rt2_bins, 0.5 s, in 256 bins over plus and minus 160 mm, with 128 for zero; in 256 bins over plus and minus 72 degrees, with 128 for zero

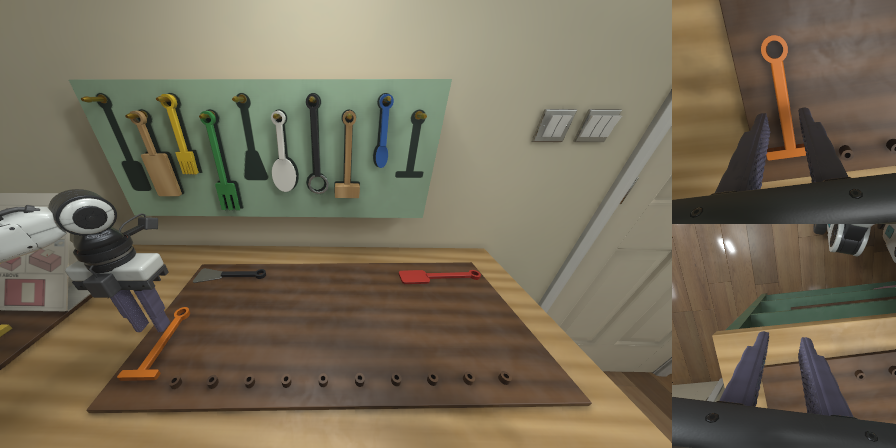R 350 -330 181, 0 0 -100, -1 100 0, 34. L 348 480 80, 0 0 -100, 28 -96 0, 34. Base. Head 16 29. Camera 157 25 487, 84 24 -48, 27 -96 0

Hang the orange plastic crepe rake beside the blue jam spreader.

0 128 128 128 128 128 128 187 127 128 114 128 128 129 188 128 128 128 128 128
